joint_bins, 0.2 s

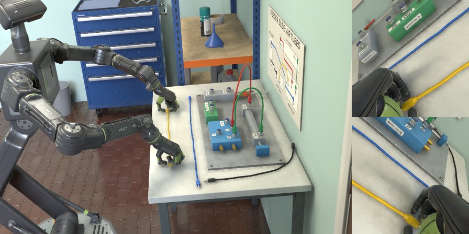R joints 64 46 -82 88 47 -57 53, 566 -236 817, -8 0 -100, 100 1 -8, 12, tips 18 28 107, 17 66 107, 6 43 74, -10 40 66, -22 39 59. L joints 61 45 -77 89 45 -60 51, 563 234 817, -9 0 -100, -100 0 9, 10, tips 17 -29 107, 18 -65 107, 7 -43 74, -10 -40 66, -21 -39 59. Torso joints 425. Base. Camera 623 -1747 1802, -1 89 -46, 100 -3 -8

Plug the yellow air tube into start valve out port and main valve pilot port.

128 128 128 128 128 128 128 13 128 132 128 129 124 128 128 128 128 128 128 128 128 128 128 128 128 128 128 128 128 128 9 128 124 128 128 131 128 128 128 128 128 128 128 128 128 128 128 128 128 128
